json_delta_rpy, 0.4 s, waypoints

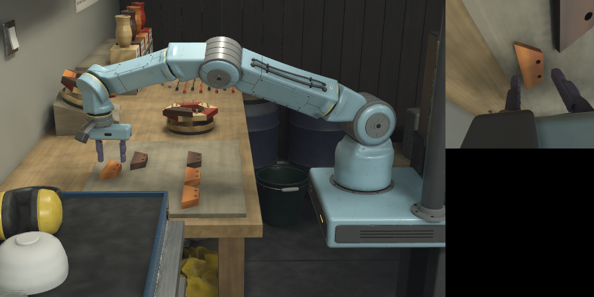R 739 -9 57, -1 0 -100, -100 10 1, 48. Camera 429 1436 603, 0 -94 -34, -100 0 0

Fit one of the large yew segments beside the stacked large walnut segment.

{"arm": {"position": {"x": -2.7, "y": -0.7, "z": -25.8}}}
